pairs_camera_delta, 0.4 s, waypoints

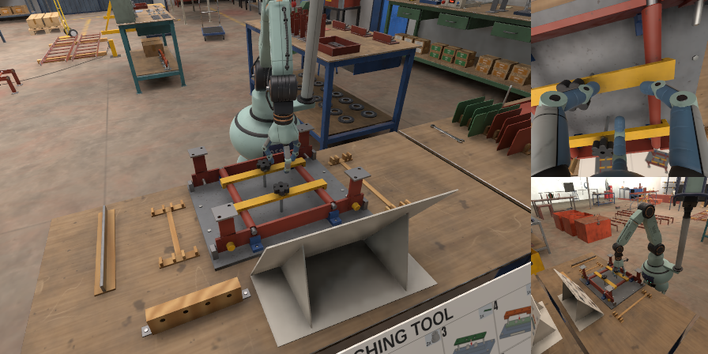R 59 -49 1035, 4 81 59, 94 17 -30, 67, tips 0 -40 147, 36 21 147, -36 22 146. Base. Camera 676, -4 -81 -58

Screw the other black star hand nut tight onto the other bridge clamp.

position x=-31 y=-9 z=+15 rotation rx=-0.2 ry=-0.4 rz=-0.5 grip=+1 thumb thumb_x=+0 thumb_y=-1 thumb_z=-1 index index_x=+0 index_y=+0 index_z=+0 middle middle_x=+0 middle_y=+0 middle_z=+0 | base forward=+0 left=+0 turn_left=+0.0
